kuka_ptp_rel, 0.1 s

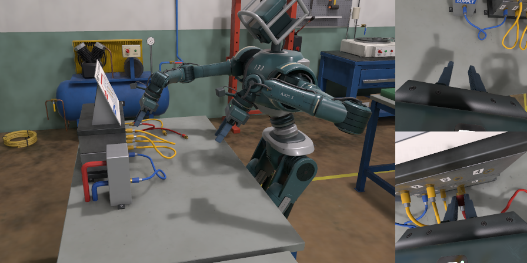R joints 80 21 -78 85 53 -83 62, 606 -68 993, 51 0 -86, 0 -100 0, 16. L joints 108 99 -91 138 87 -75 27, 362 336 1070, 50 -13 -86, -24 -97 0, 36. Torso joints 411. Base. Camera 688 1404 1517, -21 -91 -36, -97 23 1

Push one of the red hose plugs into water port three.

R: PTP_REL {A1 -0.03, A2 0.02, A3 0.00, A4 -0.10, A5 0.01, A6 0.09, A7 -0.09}
R: GRIP(8.0)
L: PTP_REL {A1 -0.01, A2 -0.08, A3 0.00, A4 -0.03, A5 -0.02, A6 -0.01, A7 0.05}
